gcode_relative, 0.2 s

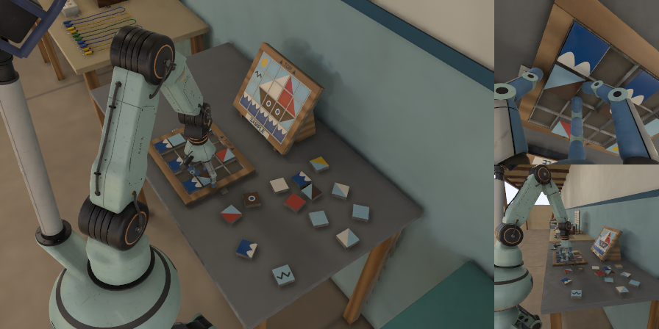R 349 79 33, 3 -1 -100, 33 94 0, 49, tips 0 -63 146, 16 9 147, -14 9 146. Base. Camera -298 -577 1074, 54 40 -74, 60 -80 1

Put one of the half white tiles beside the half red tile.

G91 G1 X1.0 Y2.0 Z12.0 A0.0 B0.0 C0.0 S49.3
